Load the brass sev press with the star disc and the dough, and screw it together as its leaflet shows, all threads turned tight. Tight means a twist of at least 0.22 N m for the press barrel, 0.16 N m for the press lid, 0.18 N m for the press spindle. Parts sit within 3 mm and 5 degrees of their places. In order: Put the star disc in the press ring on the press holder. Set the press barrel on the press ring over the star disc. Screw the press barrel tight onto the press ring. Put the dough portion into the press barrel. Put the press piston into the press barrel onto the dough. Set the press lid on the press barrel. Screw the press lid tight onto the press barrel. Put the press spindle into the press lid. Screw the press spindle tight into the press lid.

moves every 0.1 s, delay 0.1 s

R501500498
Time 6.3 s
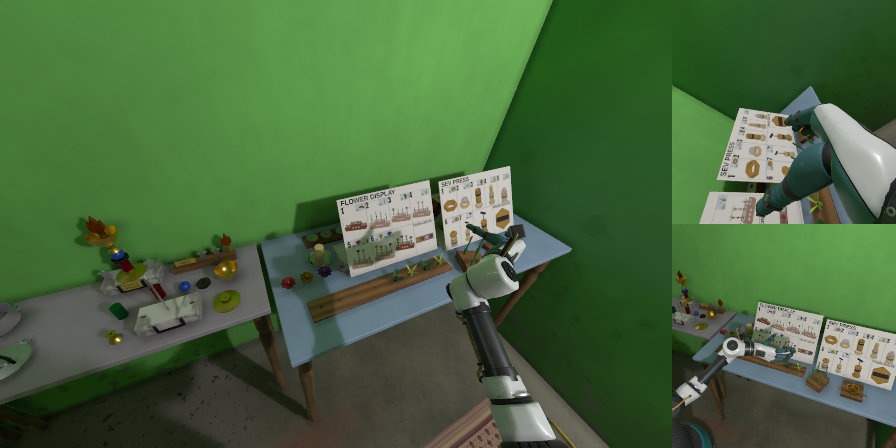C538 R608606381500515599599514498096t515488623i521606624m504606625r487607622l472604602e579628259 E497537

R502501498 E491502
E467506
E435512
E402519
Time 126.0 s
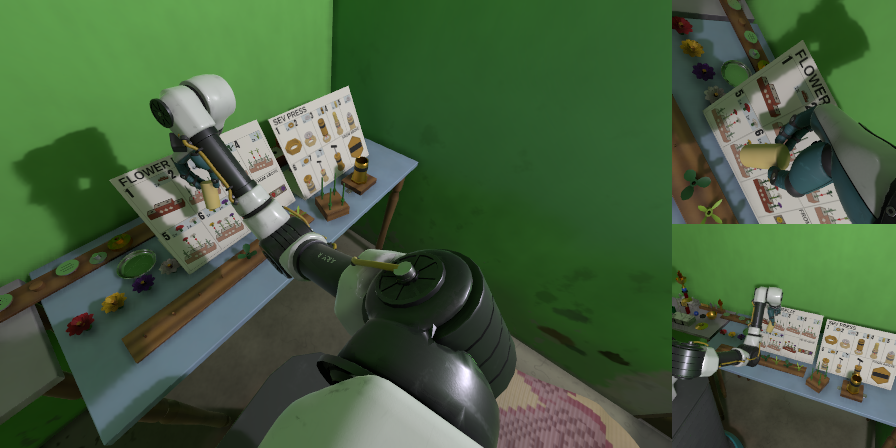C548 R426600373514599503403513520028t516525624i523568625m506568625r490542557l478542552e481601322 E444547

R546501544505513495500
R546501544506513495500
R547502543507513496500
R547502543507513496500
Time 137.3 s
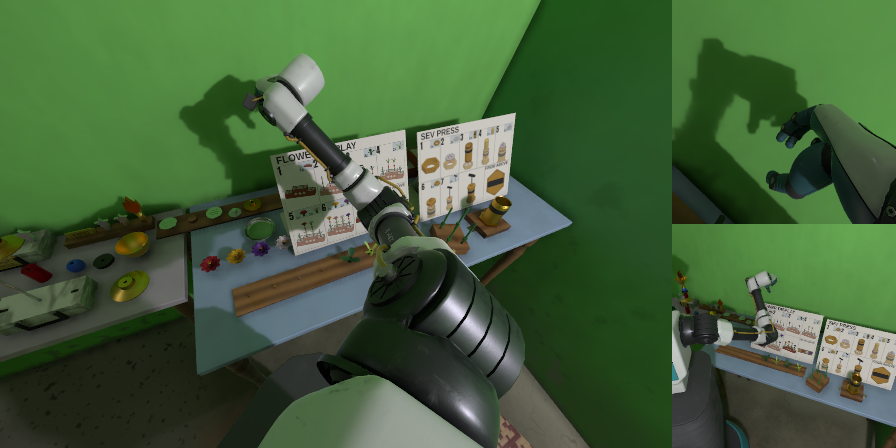C549 R457581414484591539442459571037t515521625i523573625m506573625r490541566l478539559e529594335 E444547

R460539484497499501500t500504499i500496500m500496500
R460542482497499500500t500504499i500499500m500499500r500500499
R461544482496500499500t500501500i500498500m500498500r500499500
R463545482495500497500t500502500m500499500r500500499
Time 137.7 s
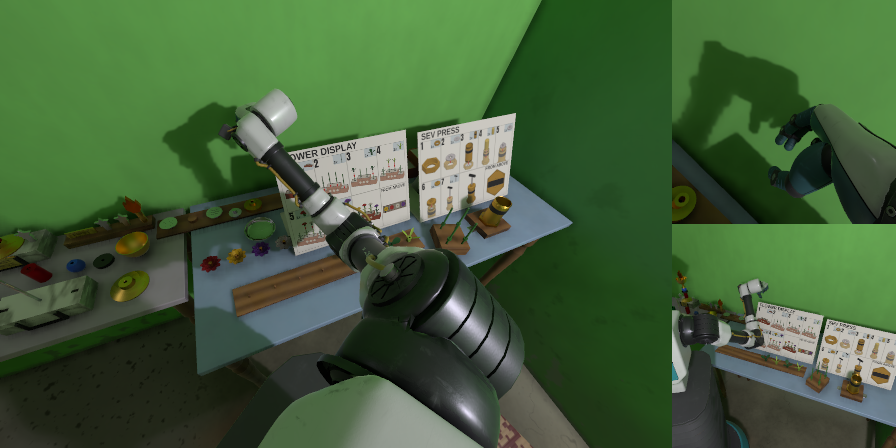C549 R442597409482592535442462572029t515526624i523569625m506570625r490541566l478539559e513606327 E444547

R466548483493500496500t500500501r500500501
R470551483492500494500t500502500i500498500m500499500r500500499
R475552485490500494500t500499500i501500500m500500501r500500501
R479550487488499494500
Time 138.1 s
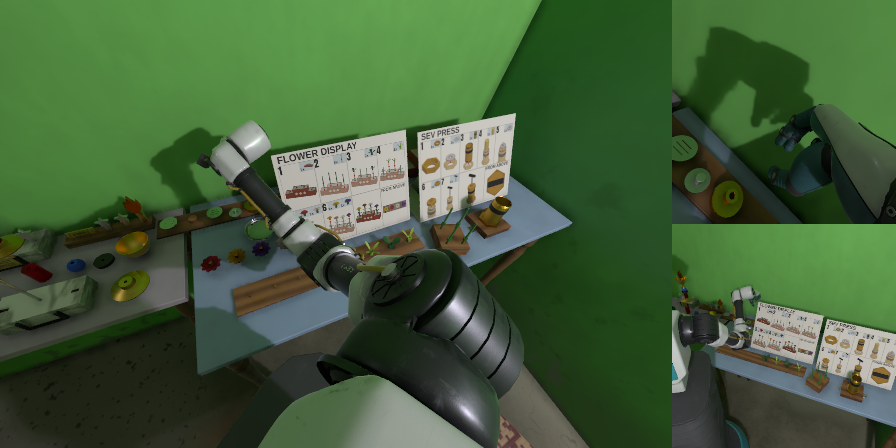C549 R429617402488596525440473575026t515527624i523567625m506568625r490540566l479539559e498611317 E444547

R484547489487499494500i500501500
R488542491488499494500
R491535492490500494500
R494527493492500495500
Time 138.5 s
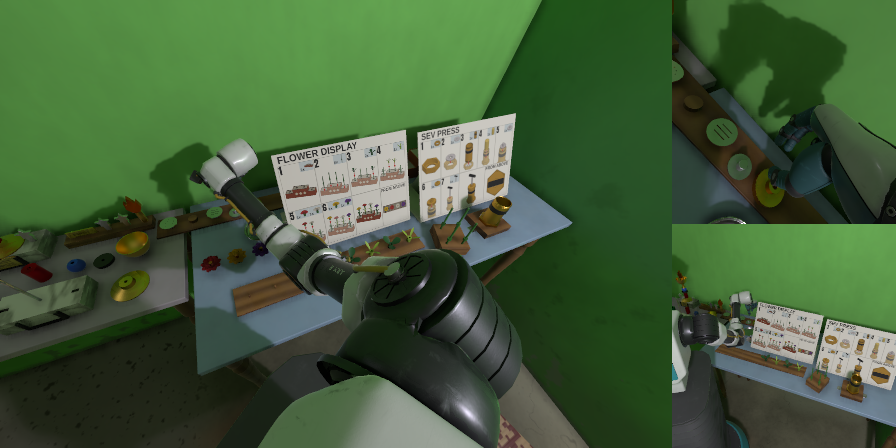C549 R423636398496600507438492578028t515526624i524568625m506569626r490540567l479539559e489610314 E444547

R497516495495500497500
R499507497497500499500
R500502497
R500501497
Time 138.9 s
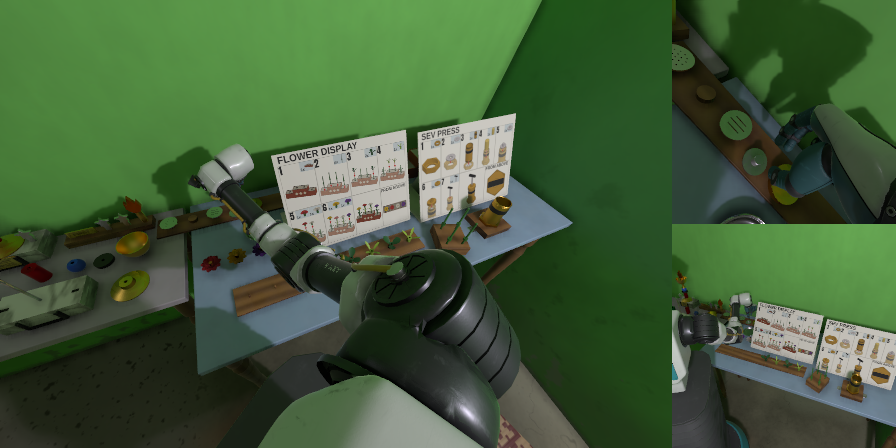C549 R421642397500600500438500578028t515525624i524568625m506569626r490540567l479539559e486608314 E444547

hold
hold
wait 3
R501498497
hold
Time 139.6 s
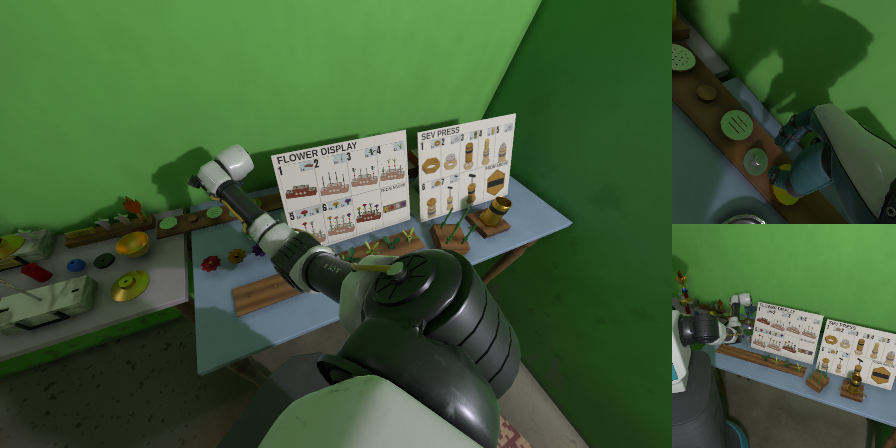C549 R421642397500600500438500578028t515525624i524568625m506569626r490540567l479539559e486608314 E444547

hold
hold
R499508496
R497516494500499500500
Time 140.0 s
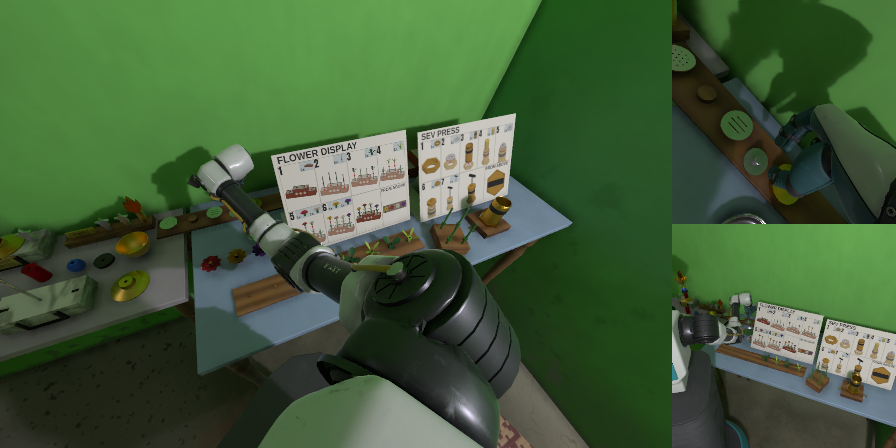C549 R421642397500600500438500578028t515525624i524568625m506569626r490540567l479539559e486608314 E444547

R497520494
R498519495
R499516496
R500512496
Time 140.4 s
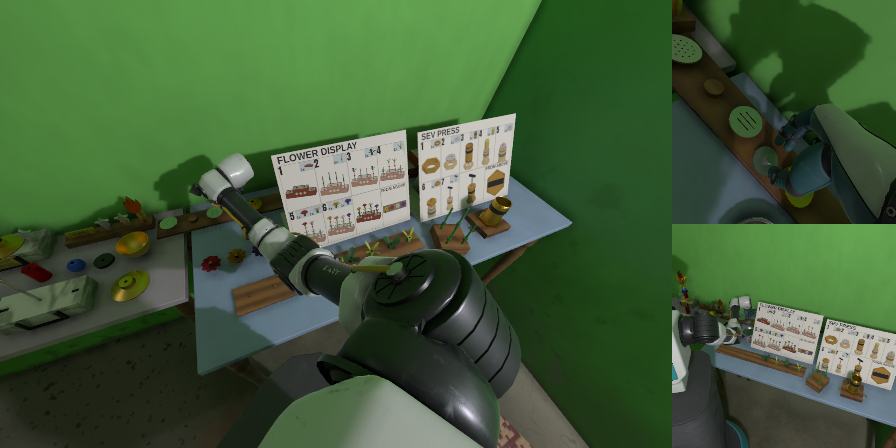C549 R420648396500600500437500578028t515525624i524568625m506568626r490540567l479539559e485609312 E444547

R501506497
R501503498
hold
hold
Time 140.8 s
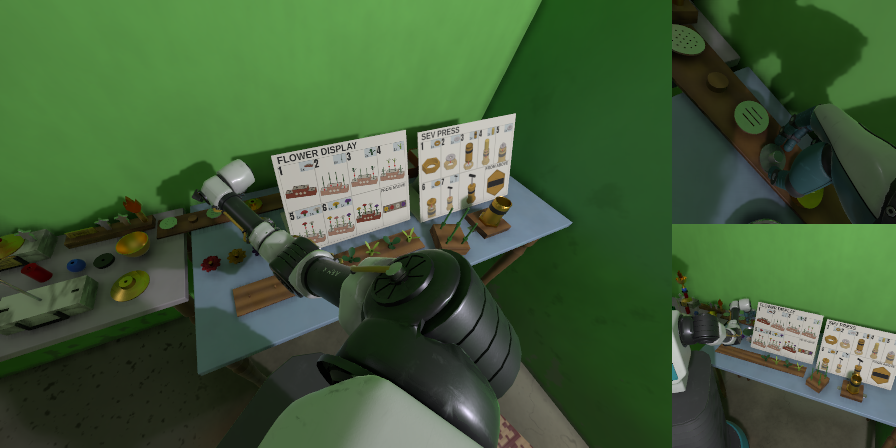C549 R420652396500600500437500578028t515525624i524568625m506568626r490540567l479539559e485609312 E444547

hold
Rt500504500i500495500m500494499
hold
Ri500495500m500494500
Rt500503500i500495500m500495500
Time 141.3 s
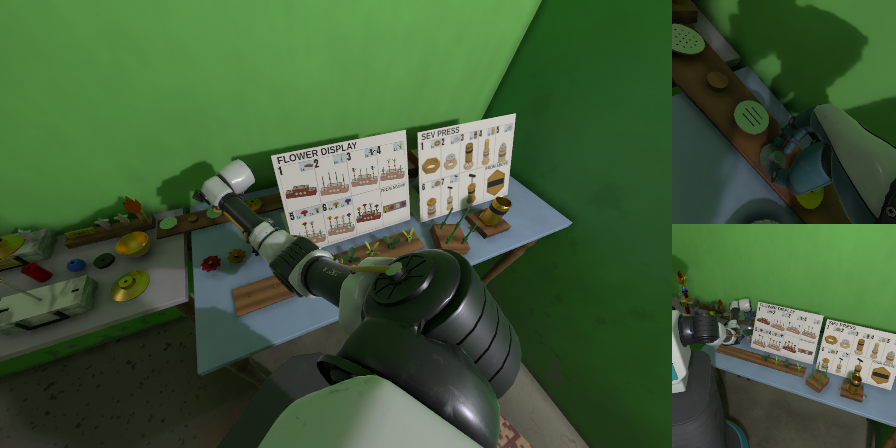C549 R420652396500600500437500578020t515529624i524564625m506563625r490540567l479539559e485609312 E444547

Rt500503500i500495500m500495500
Rt500503500i500495500m500495500
Rt500504500i500495500m500495500
Rm500495500
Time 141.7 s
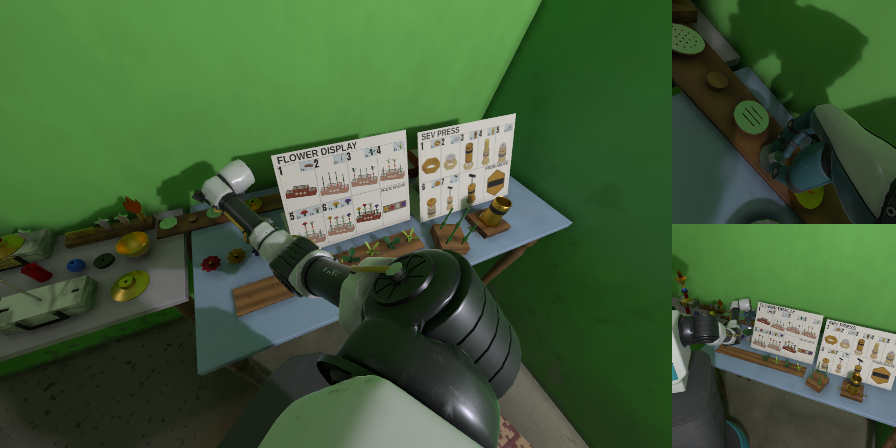C549 R420652396500600500437500578012t515531624i524559626m506557625r490540567l479539559e485609312 E444547

Rt500499500i500500499m500495500
Rt500502499i499497499m500499499r500500499
Rt500508498i499495498m500499498r500500498l500500499
Rt501510497m500499498r500500497l501500497
